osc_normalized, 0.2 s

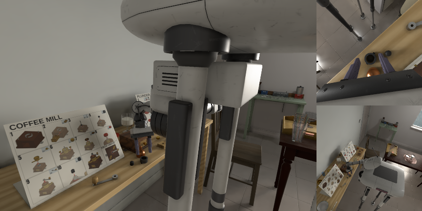R 498 -162 57, -34 19 -92, 48 88 1, 54. Base. Camera -17 412 490, 59 -77 -24, -79 -61 3

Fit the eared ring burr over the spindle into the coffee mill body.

[-0.001, 0.005, -0.076, 0.001, 0.000, -0.013, 0.01, 0.000, 0.000, 0.000]
